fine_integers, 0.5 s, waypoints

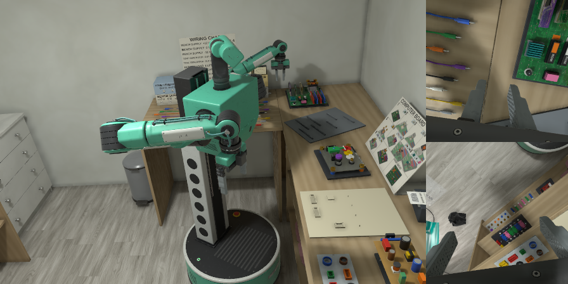R 381 -453 359, 0 0 -100, 0 100 0, 110. L -32 764 194, -1 0 -100, 86 50 -1, 29. Base. Camera 932 -1242 1085, -53 68 -51, 82 56 -11
38149,-45347,35871,-17,-31406,-5,11000,-3226,76357,19365,-15606,-27205,59,2933,0,0,0

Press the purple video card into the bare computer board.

done
